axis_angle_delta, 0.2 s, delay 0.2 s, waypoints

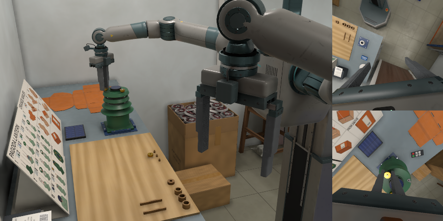R 620 -685 230, 0 0 -100, -75 -66 0, 23. L 478 476 438, 0 0 -100, -54 84 0, 128. Base. Camera 748 1001 770, -24 -90 -38, -96 26 -2

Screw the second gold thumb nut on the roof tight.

right position: 0.1 0.4 0.0; rotation: 0.00 0.00 1.00 34.0; gripper: 2.8
left position: 0.0 0.0 -0.1; rotation: -0.06 -0.04 -1.00 0.8
base: 0.0 0.0 0.0
